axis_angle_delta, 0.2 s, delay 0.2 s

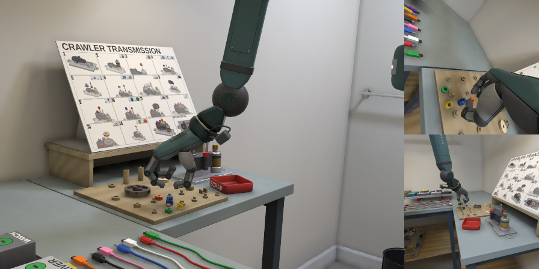R 574 148 43, 6 -6 -100, 93 35 4, 8, tips 18 31 106, 18 63 108, 6 44 74. Base. Camera 125 1036 336, 39 -91 -17, -92 -40 5

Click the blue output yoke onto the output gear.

position: 0.0 0.0 -1.1; thumb: 0.0 0.0 0.0; index: 0.0 0.0 0.0; middle: 0.0 0.0 0.1
base: 0.0 0.0 0.0
